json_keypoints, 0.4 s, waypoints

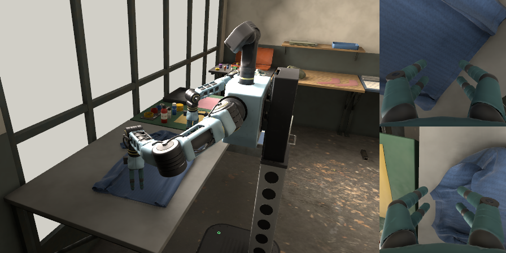R 384 -301 799, 2 -17 -99, -15 97 -17, 53, tips 19 -35 131, 19 34 131, -19 35 131, -19 -35 131. L 423 289 796, 0 -1 -100, -51 86 -1, 58, tips 19 37 131, 19 -37 131, -19 -37 131, -19 37 131. Base. Camera -128 1188 1512, 31 -86 -40, -94 -35 3
{"right": {"points": [381.3, -281.1, 917.4, 389.7, -336.7, 805.3, 378.5, -265.7, 792.9], "thumb": [18.6, -34.7, 130.7], "index": [18.6, 34.5, 130.6], "middle": [-18.6, 34.7, 131.0], "ring": [-18.6, -34.7, 130.9]}, "left": {"points": [422.8, 289.9, 916.2, 403.2, 322.3, 795.9, 443.1, 255.8, 796.5], "thumb": [18.6, 36.6, 130.9], "index": [18.6, -37.2, 131.3], "middle": [-18.6, -36.9, 131.1], "ring": [-18.6, 37.0, 131.1]}, "base": [0.0, 0.0, 0.000]}

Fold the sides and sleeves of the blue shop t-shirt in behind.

{"right": {"points": [397.0, -242.1, 920.8, 413.1, -282.5, 803.1, 386.2, -213.9, 799.0], "thumb": [18.6, -35.4, 130.5], "index": [18.6, 34.8, 130.7], "middle": [-18.6, 35.1, 131.0], "ring": [-18.6, -35.1, 130.9]}, "left": {"points": [356.4, 298.5, 918.1, 324.3, 315.8, 797.3, 393.0, 278.6, 799.0], "thumb": [18.6, 36.9, 131.5], "index": [18.6, -38.0, 131.4], "middle": [-18.6, -37.0, 131.3], "ring": [-18.6, 37.8, 131.1]}, "base": [0.1, 0.1, 0.000]}
